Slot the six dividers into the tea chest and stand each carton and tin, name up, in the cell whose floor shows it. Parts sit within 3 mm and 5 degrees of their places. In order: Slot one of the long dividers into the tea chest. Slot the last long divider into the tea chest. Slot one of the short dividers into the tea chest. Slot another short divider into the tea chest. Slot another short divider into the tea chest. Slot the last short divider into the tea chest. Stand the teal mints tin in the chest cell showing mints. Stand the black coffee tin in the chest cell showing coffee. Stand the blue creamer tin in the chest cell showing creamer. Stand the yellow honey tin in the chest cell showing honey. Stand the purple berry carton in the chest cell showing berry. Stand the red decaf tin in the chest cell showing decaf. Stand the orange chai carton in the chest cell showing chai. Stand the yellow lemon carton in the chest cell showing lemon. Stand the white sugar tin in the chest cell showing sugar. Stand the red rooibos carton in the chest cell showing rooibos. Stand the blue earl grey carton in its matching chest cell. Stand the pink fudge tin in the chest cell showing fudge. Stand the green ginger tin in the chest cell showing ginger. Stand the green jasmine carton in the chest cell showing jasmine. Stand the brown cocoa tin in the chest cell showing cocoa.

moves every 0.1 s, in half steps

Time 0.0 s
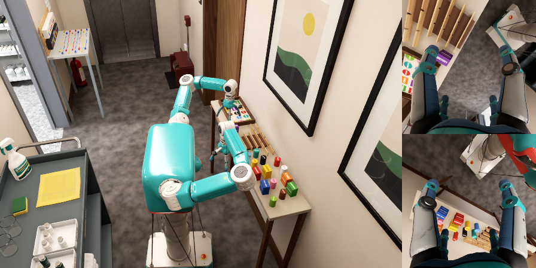C540 R530785532499600500498500600126t500427623i572500623m500572623r428500623e544738461 L544793644499600501503501400126t500573623i573500623m500427623r427500623e479752672

R498498499t500501500i499500500m500499500r501500500 L498498499
R498498489500504500500t500509500i491500500m500491500r509500500
R498498472500508500500t500512500i488500500m500488500r512500500
R497498440500518500500t500511500i489500500m500489500r511500500
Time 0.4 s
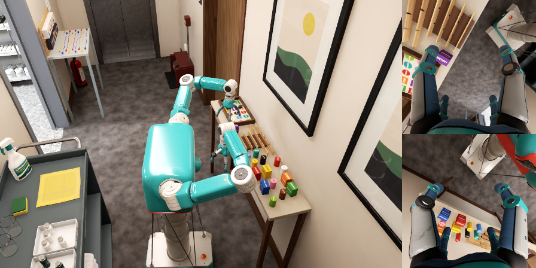C540 R530785528499600500502500600111t500437624i562500624m500562624r438500624e544739458 L544794644499600500503501400126t500573623i573500623m500427623r427500623e479752672

R495500405500530500500t500508499i490500499m500490499r510500499
R494502382500536500500t500506500i490500500m500490500r510500500 L498496499
R493502372500540500500t500505500i489500500m500489500r511500500
R494502367498542499500t500505500i488500500m500488500r512500500e447500365
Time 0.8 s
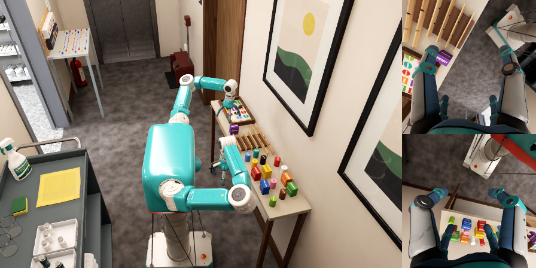C540 R529786501500600501531499595092t500445623i550500623m500551623r450500623e539739433 L544793644499600500503500400126t500573623i573500623m500427623r427500623e479752672

R494502367498542499500t500507500i489500500m500489500r511500500e429502362
R494500367500540500500t500508500i489500500m500489500r511500500e412508370
R494500367499540502500t500508500i495500500m500495500r505500500
R492502366499542502500t500508500i495500500m500495500r505500500
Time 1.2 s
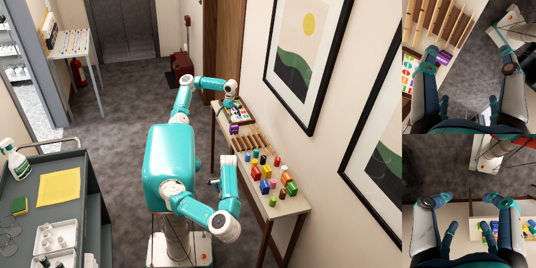C540 R528787472499600501558500581072t500455623i540500623m500540623r460500623e520741404 L544793644499600500503500400126t500573623i573500623m500427623r427500623e479752672

R492500366498542499500t500509500
R492500366498542499500t500503500i492500499m500492499r508500499
R494500367499542502500t500514497i476500493m500476493r524500493
R495500376499538502500t500504499i495500499m500495499r505500499
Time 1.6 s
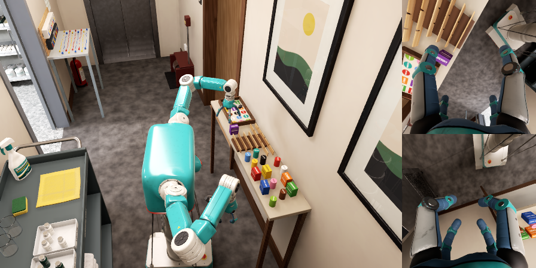C540 R527787443499600501581500559047t500466622i526500621m500526621r474500621e488743386 L544793644499600500503500400126t500573623i573500623m500427623r427500623e479752672

R495500390498534499500t500501500i506500501m500506501r494500501
R494500416498526499500
R496500446498518499500
R499498473498510499500
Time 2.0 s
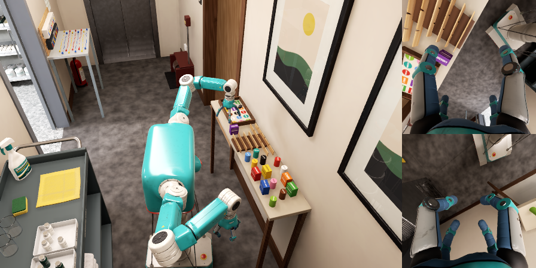C540 R526788428500600500590500544058t500464623i535500623m500535623r465500623e468742385 L544793644499600501503501400126t500573623i573500623m500427623r427500623e479752672

R500498490
hold
hold
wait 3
R499496502
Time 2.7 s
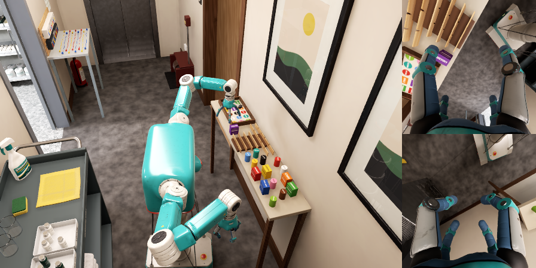C540 R526788426500600500590500543059t500464623i536500623m500536623r464500623e467742385 L544793644499600501503501400126t500573623i573500623m500427623r427500623e479752672

hold
R500496500
hold
hold
B499500501
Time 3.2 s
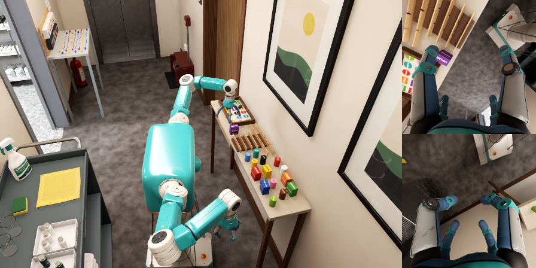C540 R526787426500600500590500543059t500464623i536500623m500536623r464500623e467742385 L544793644499600501503501400126t500573623i573500623m500427623r427500623e479752672

B495500511
B488500527
R494496501 L493496503 B481500544
R494496501 B476500557
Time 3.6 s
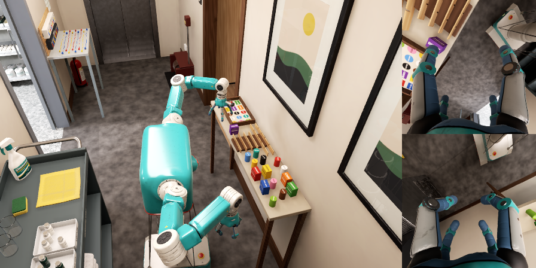C540 R528787431500600500586500550059t500464623i536500623m500536623r464500623e472742385 L528793650499600501511501401126t500573623i573500623m500427623r427500623e465752672

L494496501 B473502566
B472502572
B474502575
R498498499 B478504569
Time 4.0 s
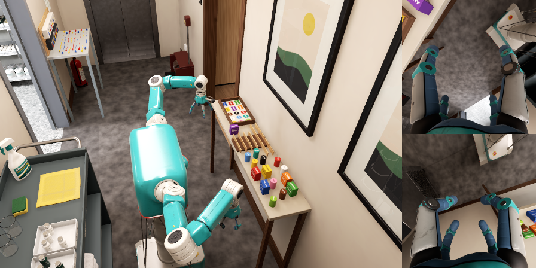C540 R530787441501600500578500563059t500464623i536500623m500536623r464500623e482742386 L496793657499600500526501403126t500573623i573500623m500427623r427500623e431751669

L502500501 B485505555
B493505538
L504498501 B500505524
R501498498 B507505522
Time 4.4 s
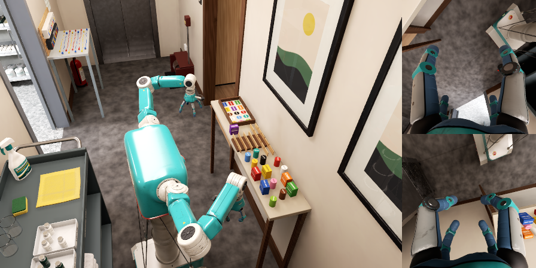C540 R536787450500600500571500570059t500464623i536500623m500536623r464500623e493742390 L481793661499600500535501406126t500573623i573500623m500427623r427500623e412751666

L503498499 B514506530
B521506537
B526506542
B530506548
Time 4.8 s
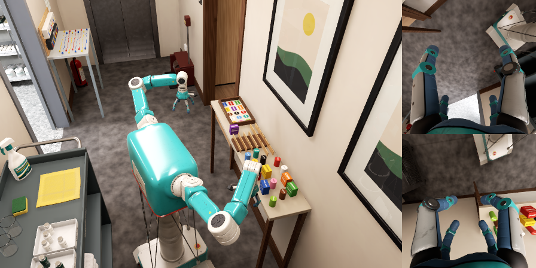C540 R556787470500600500559500581059t500464623i536500623m500536623r464500623e520742403 L468793670499600500550501413126t500573623i573500623m500427623r427500623e400752664

L500498500 B533507553
B535508555
R501498503 B535509555
B534510551
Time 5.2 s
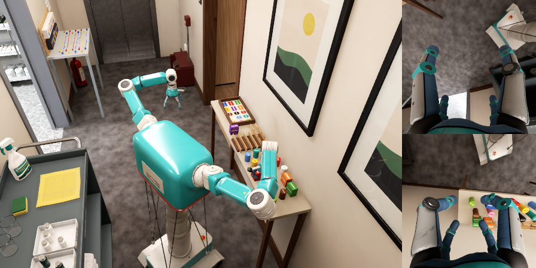C540 R579787503500600500540500592059t500464623i536500623m500536623r464500623e558742429 L449793678499600500568501426126t500573623i573500623m500427623r427500623e384751658

B532511544
B528513533
R498498499 B522514522
R498498496 B517515509
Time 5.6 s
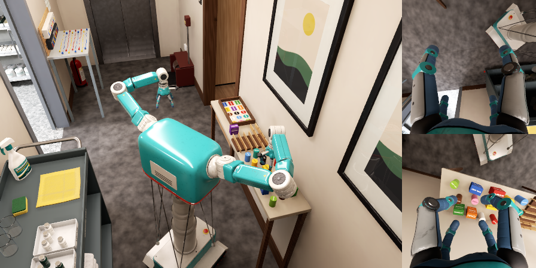C540 R591787528500600500525500597059t500464623i536500623m500536623r464500623e584742454 L436793682499600500578501437126t500573623i573500623m500427623r427500623e373751650

R499498494 L501496498 B511516495
B507517482
B509516475
R496496495 B515515464
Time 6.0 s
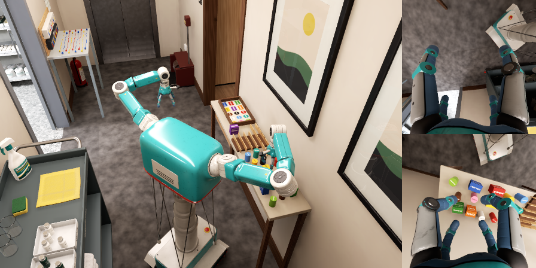C540 R593787528501600500526500596059t500464623i536500623m500536623r464500623e586742457 L439793684499600500577501437126t500573623i573500623m500427623r427500623e376752653

L503500502 B521514444
B526513424
R501500498 L504498501 B531512410
B535510402
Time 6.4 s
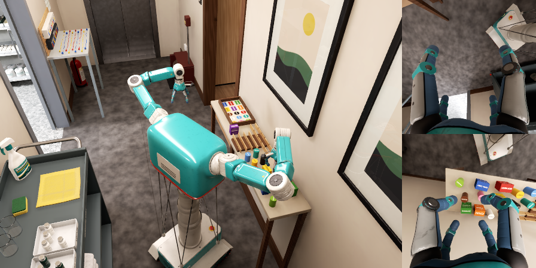C540 R596787520501600500540500592059t500464623i536500623m500536623r464500623e581742451 L468793696499600500568500426126t500573623i573500623m500427623r427500623e396752672

R500498500 L504498501 B537507397
R503500499 B538506395
L500498500500502500500 B537504398
R498496499500502500500 B535501407
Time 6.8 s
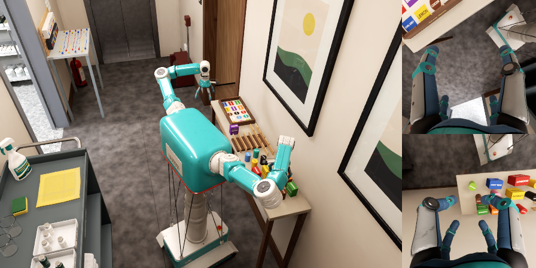C540 R597787505500600500559500580059t500464623i536500623m500536623r464500623e567742441 L512793706499600500549500413126t500573623i573500623m500427623r427500623e436752698

R501498498 L498498499 B531499420
B525498436
L496498499 B519496456
R497496501500498500500 L494498498500498500500 B511495479
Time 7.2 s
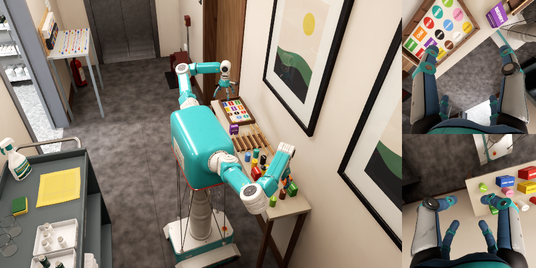C540 R594787493500600500572500569059t500464623i536500623m500536623r464500623e552742435 L542793706499600500534501406126t500573623i573500623m500427623r427500623e470752711

R502498501
L493496500
R496496499
hold
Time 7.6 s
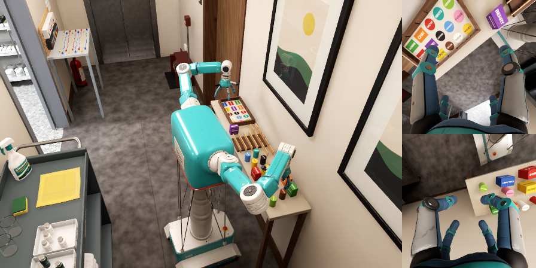C540 R595787494500600500572500570059t500464623i536500623m500536623r464500623e553742436 L542793706499600500534501406126t500573623i573500623m500427623r427500623e472752712

hold
hold
hold
hold
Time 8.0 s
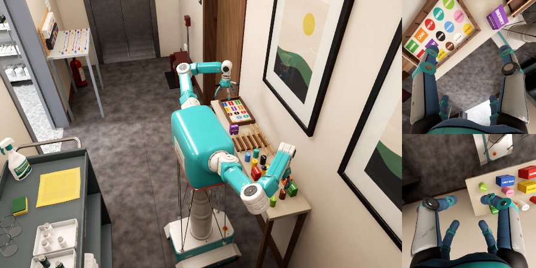C540 R595787494500600500572500570059t500464623i536500623m500536623r464500623e553742436 L542793706499600500534501406126t500573623i573500623m500427623r427500623e472752712

hold
L506504492500504500500t500496500i496500500m500504500r504500500 B500500500
L515510481500508500500t500488500i488500500m500512500r512500500
L531520465500514500500t500488500i488500500m500512500r512500500
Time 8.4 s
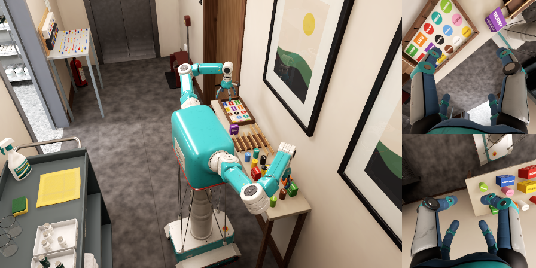C540 R595787494500600500572500570059t500464623i536500623m500536623r464500623e553742436 L545795703499600500530500405116t500565624i565500624m500435624r435500624e474753713

L543530452500520500500t500490500i489500500m500511500r511500500
L549538442500522500500t500494500i489500500m500511500r511500500
L555538438499524497500t500495500i489500500m500511500r511500500
L555540438498526499500t500495500i489500500m500511500r511500500
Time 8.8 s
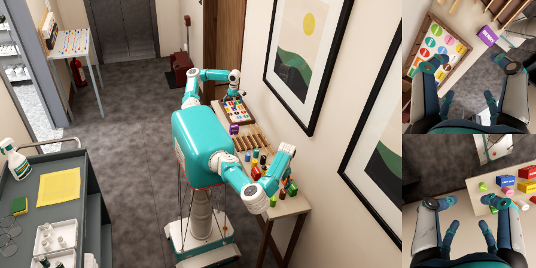C540 R595787494500600500572500570059t500464623i536500623m500536623r464500623e553742436 L555803692499600500515500401096t500556624i553500624m500447624r447500624e488763715

L555540438500526500500t500494500i489500500m500511500r511500500
L555540438500524500500t500493500i489500500m500511500r511500500
L553538437499524497500t500492500i488500500m500512500r512500500
L552538438499526497500t500491500i488500500m500512500r512500500
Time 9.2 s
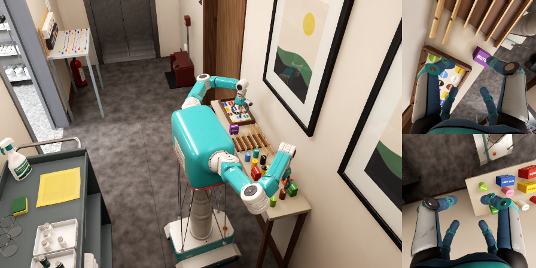C540 R595787494500600500572500570059t500464623i536500623m500536623r464500623e553742436 L569814677499600500493500400072t500547624i539500624m500461624r461500624e506773712

L553538440498526499500t500491500i488500500m500512500r512500500
L555540438500526500500t500489500i487500500m500513500r513500500
L555540438501526498500t500488500i487500500m500513500r513500500
L553538437499524497500t500487499i488500499m500512499r512500499
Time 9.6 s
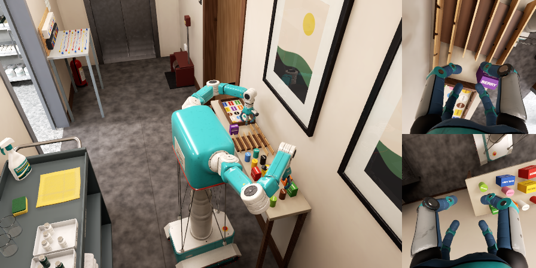C540 R595787494500600500572500570059t500464623i536500623m500536623r464500623e553742436 L581823663499600500474500404044t500534624i524500624m500476624r476500624e522780706

L553538437498524499500t500487499i493500499m500507499r507500499
L555538438500526500500t500487500i495500500m500505500r505500500
L553540440500526500500t500497499i494500498m500506498r506500498
L547534445499522497500t500489494i480500490m500520490r520500490
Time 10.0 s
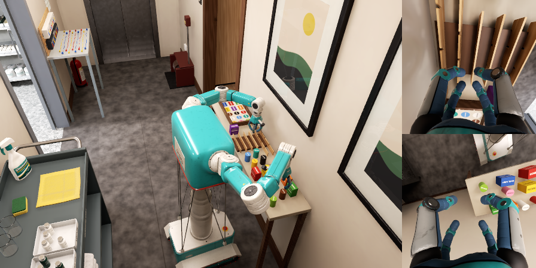C540 R595787494500600500572500570059t500464623i536500623m500536623r464500623e553742436 L593832650499600500456500410025t500522623i516500622m500484622r484500622e536786695

L540530452499518497500t500497499i497500499m500503499r503500499
L528520466500514500500t500488496i487500493m500513493r513500493
L516510480500508500500t500482491i480500485m500520485r520500485
L506502492t500503502i507500503m500493503r493500503
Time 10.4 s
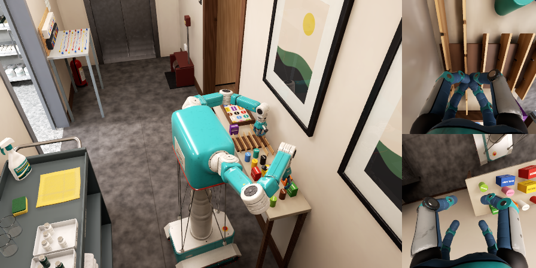C540 R595787494500600500572500570059t500464623i536500623m500536623r464500623e553742436 L599837644499600500448500414002t500508617i505500617m500493618r495500617e542788688

Lt500508505i512500506m500489505r488500506
L498498499i512500506r488500506
hold
Lt500501501
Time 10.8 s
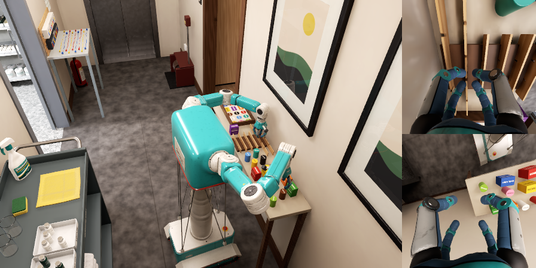C540 R595787494500600500572500570059t500464623i536500623m500536623r464500623e553742436 L599837643500600500448500414021t500517623i517500623m500483622r483500623e542788687

hold
hold
hold
hold
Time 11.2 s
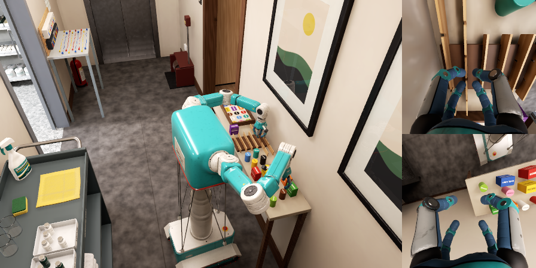C540 R595787494500600500572500570059t500464623i536500623m500536623r464500623e553742436 L599837643500600500448500414022t500518623i518500623m500483623r482500623e542788687

L497494501
hold
hold
hold
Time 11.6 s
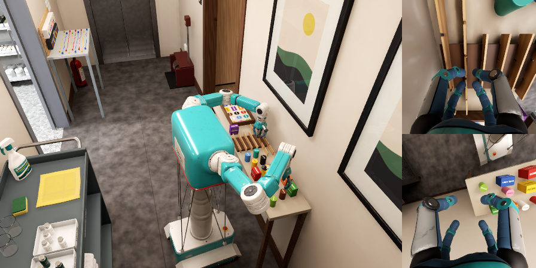C540 R595787494500600500572500570059t500464623i536500623m500536623r464500623e553742436 L599836643500600500448500414022t500518623i518500623m500482623r482500623e542788688

L504516505
L508534510
L507538507
L503532502t500495500i496500500m500503501r504500500
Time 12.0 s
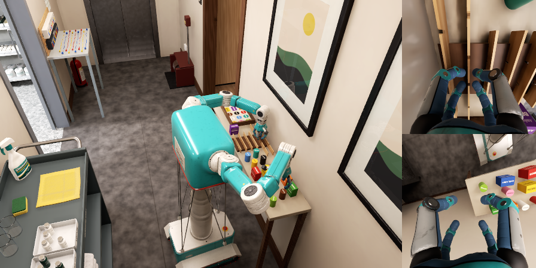C540 R595787494500600500572500570059t500464623i536500623m500536623r464500623e553742436 L600843645499600500448500414021t500517623i518500623m500482623r483500623e542790687

L498518499i495500500m500504501r505500500
Lt500495500i495500500m500505500r505500500
Lt500495500i494500500m500506500r506500500
L500498500t500495500i494500500m500506500r506500500
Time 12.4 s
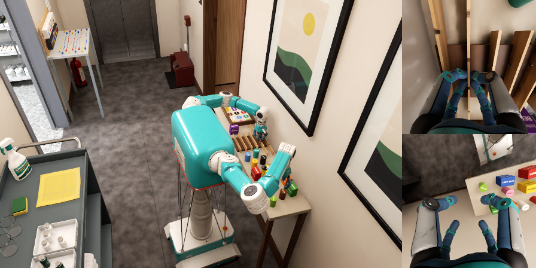C540 R595787494500600500572500570059t500464623i536500623m500536623r464500623e553742436 L600845645500600500448500414010t500511624i512500624m500488624r488500624e542792687

Lt500495500i494500500m500506500r506500500
Lt500499499i498500499m500503499r503500499
Lt500488493i482500489m500518489r517500489
Lt500478483i469500474m500531474r531500474
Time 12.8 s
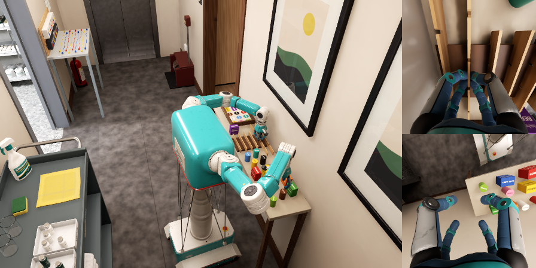C540 R595787494500600500572500570059t500464623i536500623m500536623r464500623e553742436 L600845645500600500448500414004t500508623i509500623m500491623r492500623e542792687

Lt500472477i462500463m500537463r537500463
Lm500536465r536500465
Lt500474479i464500465
hold
hold
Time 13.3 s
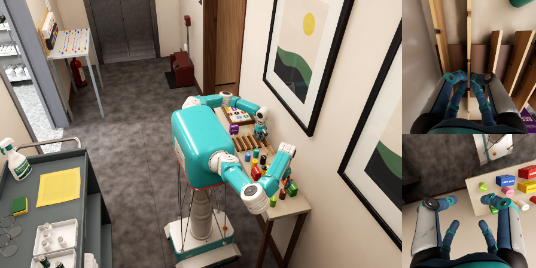C540 R595787494500600500572500570059t500464623i536500623m500536623r464500623e553742436 L600845645500600500448500414002t500507622i508500622m500492622r492500622e542792687

L489496498
L481496496
L479498495
L483498496
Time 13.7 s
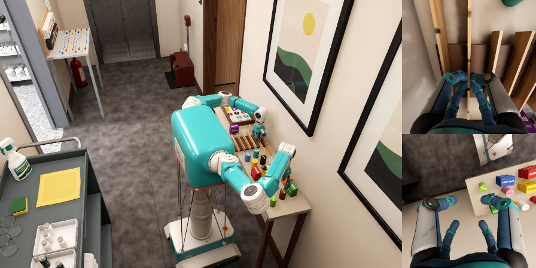C540 R595787494500600500572500570059t500464623i536500623m500536623r464500623e553742436 L597845644500600500448500414002t500507622i508500622m500492622r492500622e540792688

L489498498
hold
hold
L498496499
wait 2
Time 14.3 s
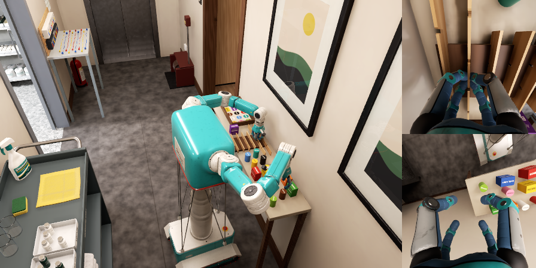C540 R595787494500600500572500570059t500464623i536500623m500536623r464500623e553742436 L596845644499600500448500414002t500507622i508500622m500492622r492500622e540792689

L499480502
L497462508
L491444535
L482434565
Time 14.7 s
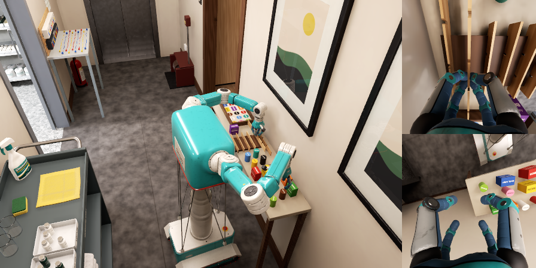C540 R595787494500600500572500570059t500464623i536500623m500536623r464500623e553742436 L595836649500600500448500414002t500507622i508500622m500492622r492500622e539788691

L476450595
L472476612
L469492619
L471496621501500498500
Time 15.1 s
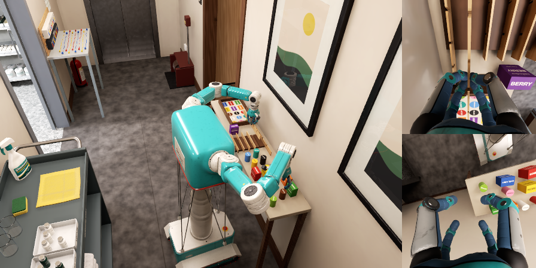C540 R595787494500600500572500570059t500464623i536500623m500536623r464500623e553742436 L589831674500600500448500414002t500507622i508500622m500492622r492500622e526782703

L471498621
L471498621502500501500
L471498621
L471500621
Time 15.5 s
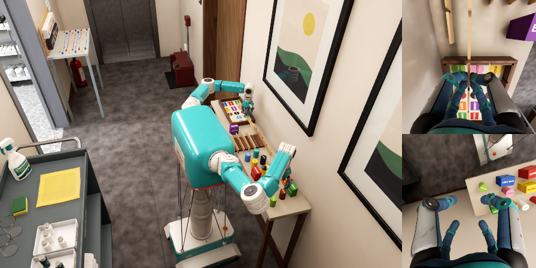C540 R595787494500600500572500570059t500464623i536500623m500536623r464500623e553742436 L582831701499600500448500414002t500507622i508500622m500492622r492500622e512779710

L471498621503500499500
L472500619
L474504608
L477508591
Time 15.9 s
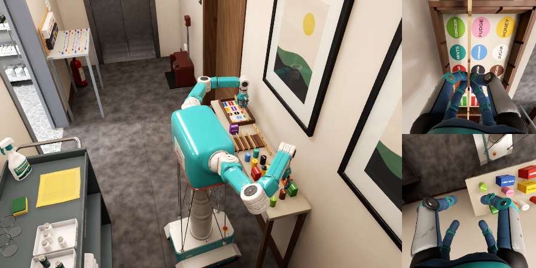C540 R595787494500600500572500570059t500464623i536500623m500536623r464500623e553742436 L576832726500600501448500414002t500507622i508500622m500492622r492500622e506777712

L484512559
L491514530
L497510512t500475480r536500464
hold
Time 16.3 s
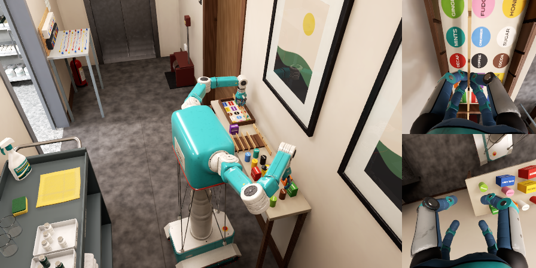C540 R595787494500600500572500570059t500464623i536500623m500536623r464500623e553742436 L575835732500600501448501414002t500507622i508500622m500492622r492500622e505778712

hold
hold
hold
hold
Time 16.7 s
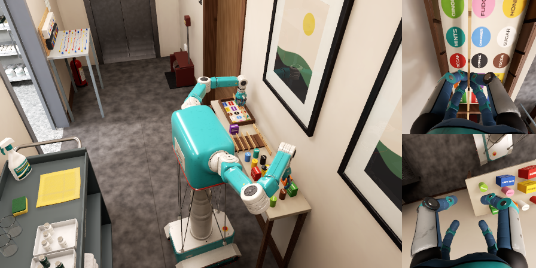C540 R595787494500600500572500570059t500464623i536500623m500536623r464500623e553742436 L575835732500600501448501414002t500507622i508500622m500492622r492500622e505778712

hold
hold
L500496500503498499500
L502496501506496499500
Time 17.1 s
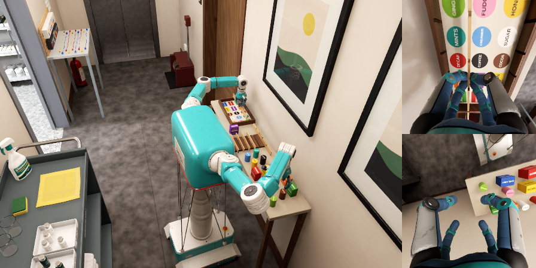C540 R595787494500600500572500570059t500464623i536500623m500536623r464500623e553742436 L575835732500600503449502414002t500507622i508500622m500492622r492500622e505778712

L502496501506496499500
L502498501
L499502502
L497504501
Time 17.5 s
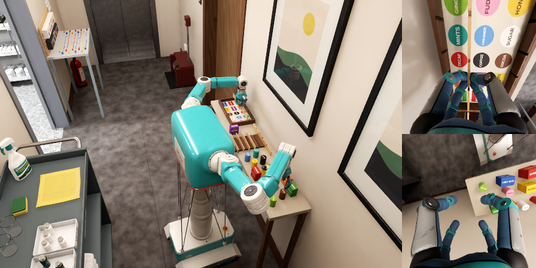C540 R595787494500600500572500570059t500464623i536500623m500536623r464500623e553742436 L575836733500600504450504413002t500507622i508500622m500492622r492500622e506778712

L498506499
L498504499
hold
L496500499
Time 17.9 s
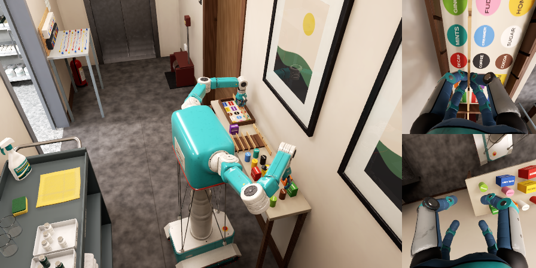C540 R595787494500600500572500570059t500464623i536500623m500536623r464500623e553742436 L575837733500600504450504413002t500507622i508500622m500492622r492500622e505778712

L494500498
L494500498500502500500
hold
L498500499
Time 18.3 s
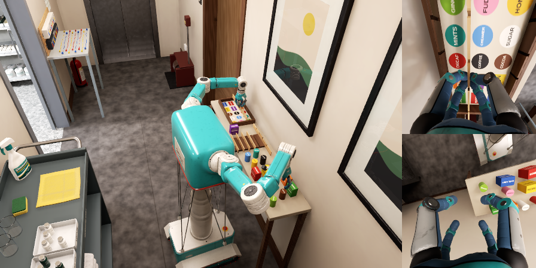C540 R595787494500600500572500570059t500464623i536500623m500536623r464500623e553742436 L575837732500600504450504414002t500507622i508500622m500492622r492500622e505779712

L499504497500498500500
L499504497
L499502497
L501502498
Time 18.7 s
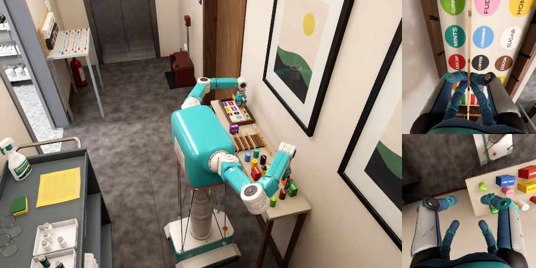C540 R595787494500600500572500570059t500464623i536500623m500536623r464500623e553742436 L575838732500600504451504413002t500507622i508500622m500492622r492500622e505779712

L501500498500502500500
L503500499
L503500499500502500500
hold
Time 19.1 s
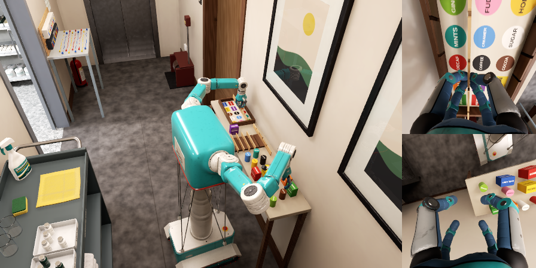C540 R595787494500600500572500570059t500464623i536500623m500536623r464500623e553742436 L575839732500600505450504414002t500507622i508500622m500492622r492500622e506779712

L501498498500502500500
L500500500498502499500
L500504500
L500508500498500499500
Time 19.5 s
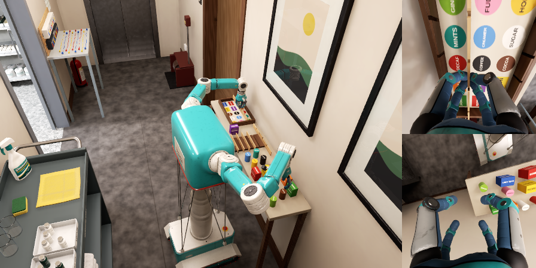C540 R595787494500600500572500570059t500464623i536500623m500536623r464500623e553742436 L575840732500600504449503414002t500507622i508500622m500492622r492500622e506780712

L497508501498498499500
L497508501t500476481m500536464r536500463
L497506501498500499500
L497506501
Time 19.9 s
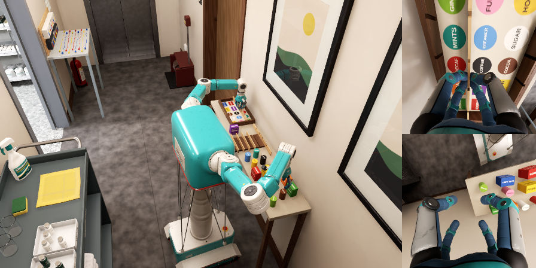C540 R595787494500600500572500570059t500464623i536500623m500536623r464500623e553742436 L575842732501600503450503413002t500507622i508500622m500492622r492500622e505781712

L497506501
L500508500
L500508500
L498504499
